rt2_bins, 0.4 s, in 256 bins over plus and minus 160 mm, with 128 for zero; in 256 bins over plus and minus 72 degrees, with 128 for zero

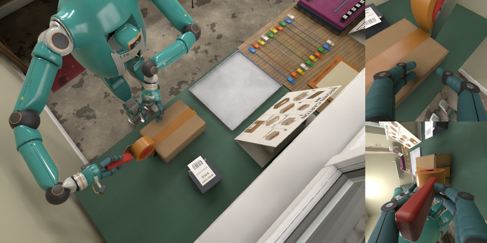R 486 -408 231, 13 87 -48, -6 -47 -88, 19, tips 0 -13 143, 12 23 147, -12 24 148. L 420 -170 127, 40 -52 -76, -81 -58 -2, 40, tips 0 29 145, 12 -28 146, -12 -28 146. Base. Camera 818 -377 1096, -26 27 -93, 76 65 -2

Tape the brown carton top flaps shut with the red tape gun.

0 130 143 149 104 129 127 248 128 127 129 128 128 128 128 126 127 128 128 128 128 128 128 171 128 128 128 128 128 128 128 128 128 128 128 128
